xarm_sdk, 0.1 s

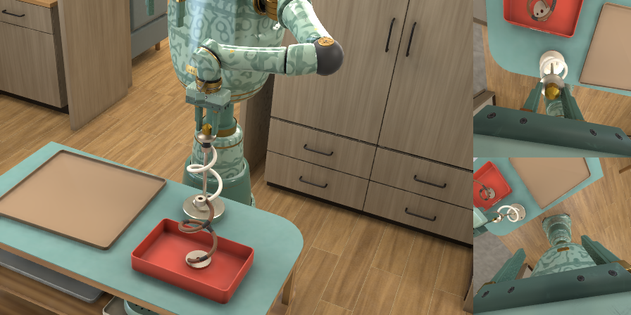R 284 23 518, 0 0 -100, 0 -100 0, 110. L 365 274 292, 0 0 -100, 27 -96 0, 37. Base. Camera 1405 1222 1108, -66 -53 -54, -66 75 6
right.set_servo_cartesian([284.5, 23.5, 518.0, 179.9, 0.1, 0.0])
right.set_gripper_position(850)
left.set_servo_cartesian([365.0, 273.5, 291.5, -180.0, -0.1, 15.9])
left.set_gripper_position(284)
base.move(0.0, 0.0, 0.0)

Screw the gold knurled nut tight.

left.set_servo_cartesian([364.6, 273.1, 291.1, -180.0, -0.1, 14.4])
left.set_gripper_position(122)
